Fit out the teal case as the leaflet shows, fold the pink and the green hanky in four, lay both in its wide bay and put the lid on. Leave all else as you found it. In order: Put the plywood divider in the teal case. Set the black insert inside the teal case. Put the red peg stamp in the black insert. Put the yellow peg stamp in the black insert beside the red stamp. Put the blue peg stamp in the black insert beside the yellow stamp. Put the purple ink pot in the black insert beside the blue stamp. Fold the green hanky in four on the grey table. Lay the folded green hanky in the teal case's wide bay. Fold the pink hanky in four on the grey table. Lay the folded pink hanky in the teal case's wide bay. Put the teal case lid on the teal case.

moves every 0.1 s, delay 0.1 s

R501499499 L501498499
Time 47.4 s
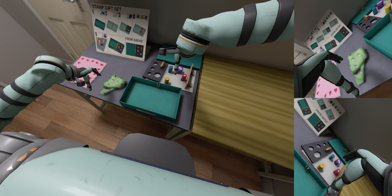C562 R529582337500600500522500597080t513490603i518589604m503590605e589514283 L426604332501600500478500403080t513510603i518411604m503411605e369573257 E513554

Rt500506501i500494501m500494500 L501494499t500494501i500506501m500506500
Rt500511501i500489501m500488500 L501489499t500489501i500511501m500512500
Rt500511501i500488501m500488500 L501486498t500489501i500512501m500512500
Rt500512500i500489500m500488500 L501485498t500488500i500511500m500512500
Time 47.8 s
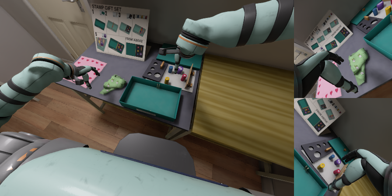C562 R529582337500600500522500597071t513497605i518580606m503581605e589514283 L426601332501600500478500403071t513503605i518420606m503419605e368572257 E513554

Rt500511500i500489500m500488500 L500488499t500489500i500511500m500512500
Rt500512500i500490500m500488500 Lt500488500i500510500m500512500
Rt500512500i500489500m500488500 Lt500488500i500511500m500512500
Rt500511500i500488500m500488500 Lt500495500i500502500m500501500
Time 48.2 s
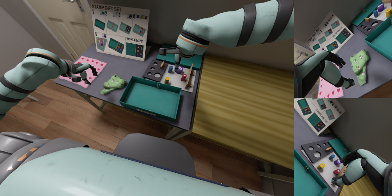C562 R529582337500600500522500597044t513511605i518567606m503567605e589514283 L426598332501600500478500403044t513489605i518433606m504433605e368568258 E513554

Rt500510500i500494500m500495500 L501498498t501483497i500510498m500505499
Rt500503500i500494500m500495500 Lt500499500i500503500m500503500
R501498498t500504500m500497500 Lt500495499i500506499m500504499
R501497497t500505499i500494499m500497499 Lt499504501i500499501m500501501
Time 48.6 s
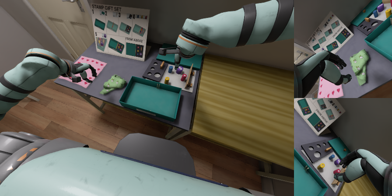C562 R529582337500600500522500597025t513520605i518558606m503558605e589514283 L426598332501600500478500403027t513479604i518440605m504439605e368568258 E513554

Rt500502500i500499500m500498500 Li500499500
Rt500501500
Ri500501500 Lt500501500
Lm500500499
B501499499
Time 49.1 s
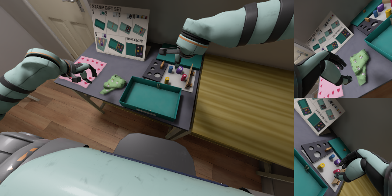C562 R529582336500600500522500597020t513523605i518555605m504556605e589513283 L426598332501600500478500403030t512482605i518440605m504439606e368568258 E513554

B507493489
R502498499 B516481472
B523472459
B525470456
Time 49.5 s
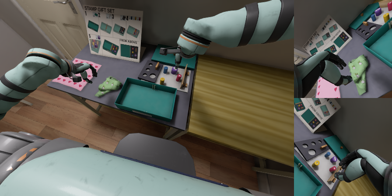C562 R531581337501600500522500597020t513523605i518555605m504555605e590514285 L427598332502600500478501403030t512482604i518440605m504439605e369568257 E513554

B521475464
B511487481
hold
hold
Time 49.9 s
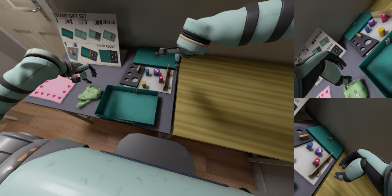C562 R528582335499600499522501597020t513523605i518555605m504555605e584513281 L424597330500600499478499402030t512482604i518439605m504439605e363568255 E513554

hold
hold
hold
hold
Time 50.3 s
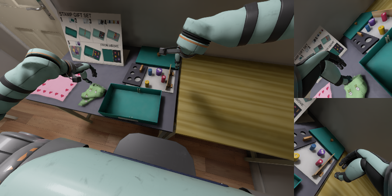C562 R530582337501600500522500597020t513523605i518555605m504555605e590513284 L426598332501600500478500403030t512482604i518439605m504439605e369568259 E513554

hold
hold
hold
hold
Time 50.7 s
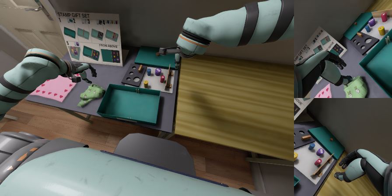C562 R529582336500600500522500597020t513523605i518555605m504555605e589513283 L426598331501600500478500403030t512482604i518439605m504439605e368568258 E513554

R502505500e499504502 L502503500e497489502
R503513501e499509504 L502511500e494482502
R502520500499500500500e499516506 L501519500499500500500e495489502
R500523500e500519507 L501524500e498498503
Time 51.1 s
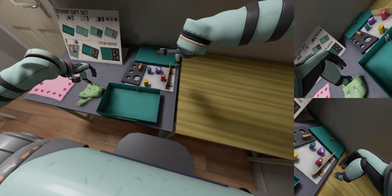C563 R529582335500600499522501597020t513523605i518555605m504555605e588511282 L425598330501600499478500402030t512482604i518439605m504439605e366560256 E513554

R500523499e500518507 L500523499e499504502
R500519498e501517506 L500519498e500510501
R501511497501500500500e502514504 L501512498501500500500e500513500
Re501506501 L501503498e500509500
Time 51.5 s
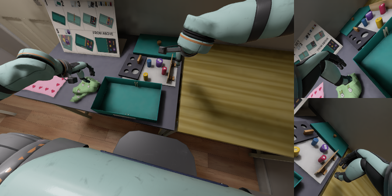C565 R528581329500600499522501598020t513523605i518555605m504555605e587508279 L424597324501600499478499402030t512482604i518439605m504439605e364551250 E513554

R500498498 L500498497e499502500
R500497498
hold
L501499499
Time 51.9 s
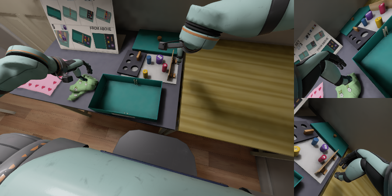C566 R527578327500600499522500598020t513523605i518555605m504555605e587506278 L423594322501600500478500402030t512482604i518439605m504439605e363550248 E513554

hold
R500500499500500501500
R497502497498500503500
R493505495495500505500e500505503
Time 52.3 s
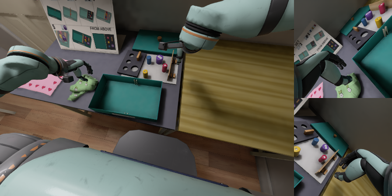C566 R527578327499600499522501598020t513523605i518555605m504555605e587507278 L423594322501600499478500402030t512482604i518439605m504439605e363550248 E513554

R489507493493501509500e501506503
R484509490490502513500e503510504
R479510488487502516500e502514506
R474509487485502520500e503518507
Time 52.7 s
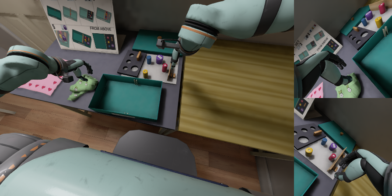C566 R520582323484598486522518596020t513523605i518555605m504555605e588509279 L423594322501600499478500402030t512482604i518439605m504439605e363550248 E513554

R469505487483504524500e505520507
R465500488481506528500e505523507
R462493490480509533500e507526506
R461485496479512536500e506528506
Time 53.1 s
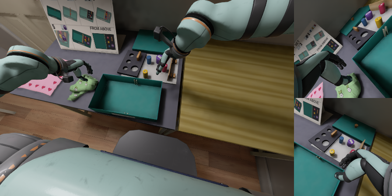C566 R504584318448578465516550585020t513523605i518555605m504555605e589517282 L423594322501600499478500402030t512482604i518439605m504439605e363550248 E513554

R462476504478515540500e507531505
R467468514477519543500e508534504
R477461527476524544500e508536502
R490458541474529545500e507538501
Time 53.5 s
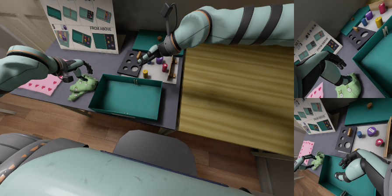C566 R487570322408520467495579561020t513523605i518555605m504555605e592529284 L423594322501600499478500402030t512482604i518439605m504439605e363550248 E513554

R505460553472532545500e507539499
R521469562470535543500e504539499
R536481568466538541500e503538497
R547496567463538540500
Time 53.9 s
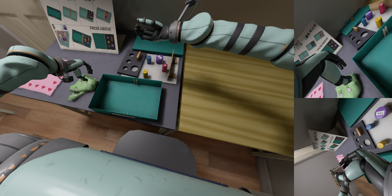C566 R491553348413455521463586534020t513523605i518555605m504555605e594544284 L423594322501600499478500402030t512482604i518439605m504439605e363550248 E513554

R549510559459535539500e497533498
R536518545455529539500
R512519528452520540500
R488514513452512541500e476511510
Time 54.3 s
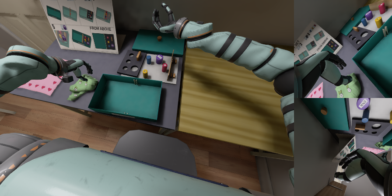C566 R509558374469456584426567508020t513523605i518555605m504555605e593557283 L423594322501600499478500402030t512482604i518439605m504439605e363550248 E513554

R475513504452508540500e473508511
R477518500451509536500e475503510
R493526501451513528500e481499508
R515533501452517518500e489498504
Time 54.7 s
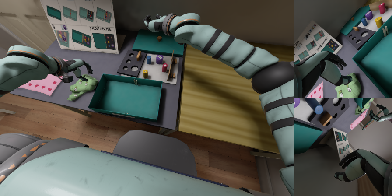C566 R502569377493517598401513491020t513523605i518555605m504555605e583560287 L423594322501600499478500402030t512482604i518439605m504439605e364550248 E513554

R530534496453519511500e495498502
R536531488456517508500e500499500
R533526481459513506500e502500499
R527519476463510505500e501500500
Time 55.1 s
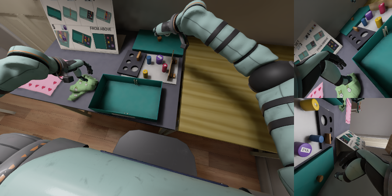C566 R515586374508576565401498515020t513523605i518555605m504555605e581560288 L423594322501600499478500402030t512482604i518439605m504439605e363550248 E513554

R521512474468507505500e501500500
R517506474472504505500e501499500
R514501476477501504500e500499500
R512499479481500504500e499500500
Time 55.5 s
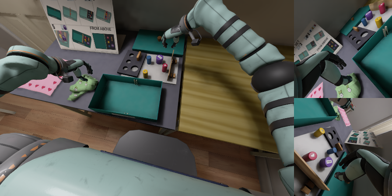C566 R523592361505597523403499525020t513523605i518555605m504555605e582560287 L423594322501600499478500402030t512482604i518439605m504439605e363550248 E513554

R509498483485500503500e499500500
R507497487489499503500
R505497491493499502500
R503497495496500501500
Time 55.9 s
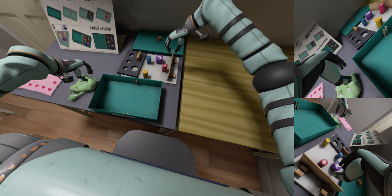C566 R527591354500600502403499524020t513523605i518555605m504555605e583560287 L423594322501600499478500402030t512482604i518439605m504439605e363550248 E513554

hold
hold
R501504499
R501511499
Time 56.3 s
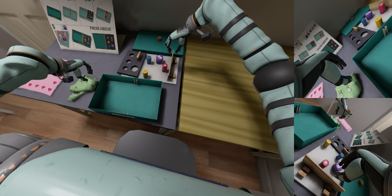C566 R527591354500600500403500524020t513523605i518555605m504555605e583560287 L423594322501600499478500402030t512482604i518439605m504439605e363550248 E513554

R502519500
R503524501
R502525501
R502524500
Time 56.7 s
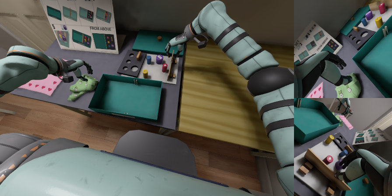C566 R528601355500600500403500524020t513523605i518555605m504555605e582564286 L423594322501600499478500402030t512482604i518439605m504439605e363550248 E513554

R502520499
R501516498
R500511499
R500506499
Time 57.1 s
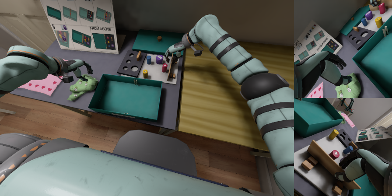C566 R528610355500600500403500524020t513523605i518555605m504555605e581569285 L423594322501600499478500402030t512482604i518439605m504439605e363550248 E513554

R501502498
hold
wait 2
Rt500506500i500495500m500495500
hold
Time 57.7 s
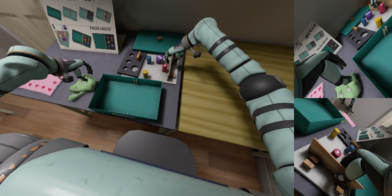C566 R528611355500600500403500524020t513523605i518555605m504555605e581570285 L423594322501600499478500402030t512482604i518439605m504439605e363550248 E513554

Ri500495500m500494500
Rt500505500i500495500m500494500
Rt500505500i500495500m500494500
Rt500505500i500495500m500494500
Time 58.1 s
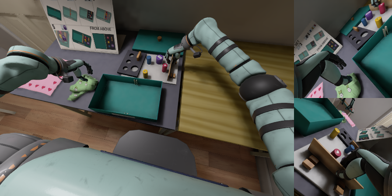C566 R528611355500600500403500524008t513529605i518550605m504549606e581570285 L423594322501600499478500402030t512482604i518439605m504439605e363550248 E513554

Rt500505500i500494500m500495500
Rt500504499i500498499m500498499
Rt501510496i499495497m500497497
Rt502516493i499492495m500495496
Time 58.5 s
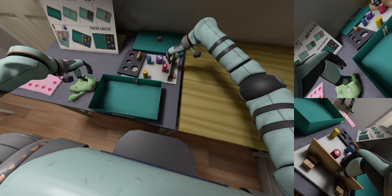C566 R528611355500600500403500524001t513531605i518545606m503545606e581570285 L423594322501600499478500402030t512482604i518439605m504439605e363550248 E513554

R500496499t502517493i499491496
R500491499i500490496m501494498
R501483499t501515494
R501474498m501494497
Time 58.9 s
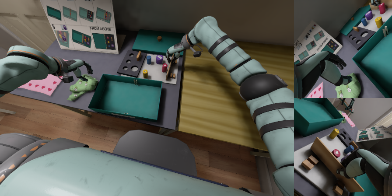C566 R528610355500600500403500524000t513533604i517546605m503545605e581570285 L423594322501600499478500402030t512482604i518439605m504439605e363550248 E513554

R499469496
R494468493
R487474487
R477482478500499500500
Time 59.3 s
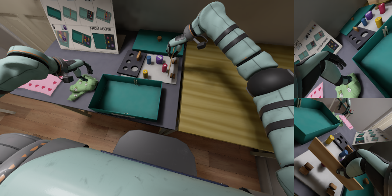C566 R527598354500600500403500524000t513533604i519545605m504545605e583564286 L423594322501600499478500402030t512482604i518439605m504439605e363550248 E513554

R470490470500498500500
R465496465
R462498463500499500500
R461499463501498500500
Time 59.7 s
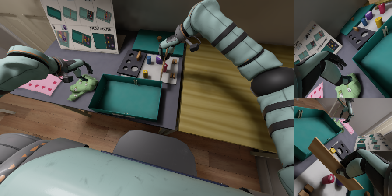C566 R514593342500600501403500523000t513533604i519545605m504545605e584564286 L423594322501600499478500402030t512482604i518439605m504439605e363550248 E513554

R461499463
R462499463500499501500
R462499463
R462499463500498500500
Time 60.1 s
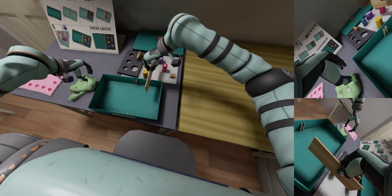C566 R496593326501600502402500521000t513533604i519545605m504545605e581565287 L423594322501600499478500402030t512482604i518439605m504439605e363550248 E513554

R463498464
R464498465
R471499471500499501500
R480498480
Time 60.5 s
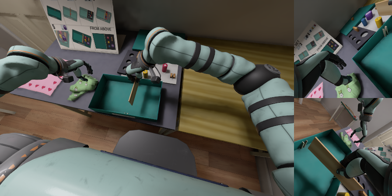C566 R480594311501600502402501519000t513533604i519545605m504545605e572564290 L423594322501600499478500402030t512482604i518439605m504439605e364550248 E513554

R489498488
R497499495500499500500
hold
R501498499
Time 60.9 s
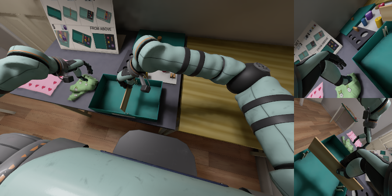C566 R474594305501600502402500518000t513533604i519545605m504545605e567564291 L424594322501600499478500402030t512482604i518439605m504439605e364550248 E513554

hold
R501499498501500501500
R501502498502499503500
R501504498503498504500
R501507498502498503500
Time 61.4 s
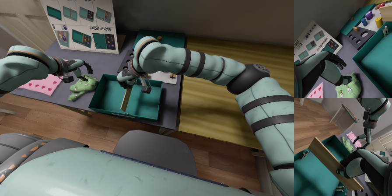C566 R474594305499600504402498517000t513533604i519545605m504545605e568566290 L424594322501600499478500402030t512482604i518439605m504439605e364550248 E513554

R501507498501499502500e500514495
R500505497
R500505498499500500500
R501506500497500501500
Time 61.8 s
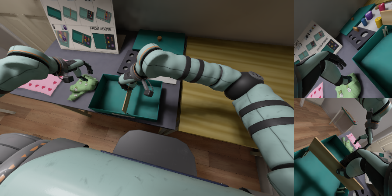C566 R473598305495600506401495515000t513533604i519545605m504545605e569571288 L424594322501600499478500402030t512482604i518439605m504439605e363550248 E513554

R501507500497500501500
R501509499t502515494i498490496m500493497
R501512499
R501516499
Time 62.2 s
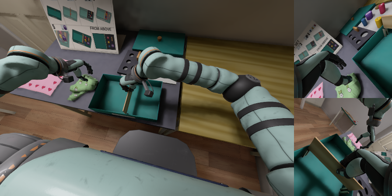C566 R473601305495600502401494516000t513533604i519545605m504545605e569574287 L424594322501600499478500402030t512482604i518439605m504439605e364550248 E513554

R501518499
R501519499500500500500
R501516499
R501510499
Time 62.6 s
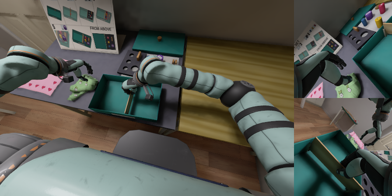C566 R474610305495600502401494516000t513533604i518545605m504545606e569579285 L424594322501600499478500402030t512482604i518439605m504439605e364550248 E513554

R500504499
R500500499
hold
hold
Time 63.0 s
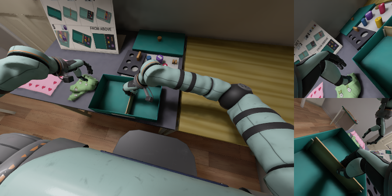C566 R474613305495600502401494516000t513533604i518545605m504545606e569581284 L424594322501600499478500402030t512482604i518439605m504439605e363550249 E513554

Rt501508497i500495498m500497498
Rt499500500i500499500m500499500
Rt500499500i500501500m500501500
Rt500499500i500502500m500502500
Rt500499500i500503500m500503500
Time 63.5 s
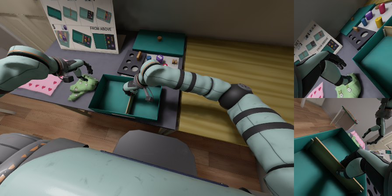C566 R474613305495600502401494516001t513531605i518546605m504545606e569581284 L424594322501600499478500402030t512482604i518439605m504439605e364550249 E513554

Rt500498500i500503500m500503500
Rt500492500i500507500m500508500
Rt500494500
Ri500505500
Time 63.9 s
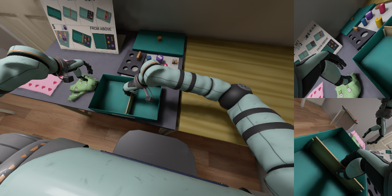C566 R474613305495600502401494516008t513529605i518550605m504550606e569581284 L424594322501600499478500402030t512482604i518439605m504439605e364550248 E513554

hold
hold
hold
R501496499 L503498501501501500500
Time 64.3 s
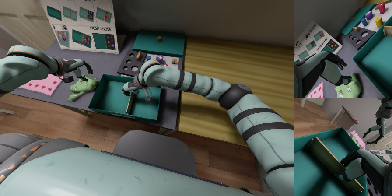C566 R474613305495600502401494516017t513525605i518554605m504555606e569581284 L424594322501600499478500402030t512482604i518439605m504439605e364550248 E513554

R501491499 L506498506501504500500
R501483499 L511498514500508500500
R501474499 L517499522500512500500
R504471499 L519499524500513500500
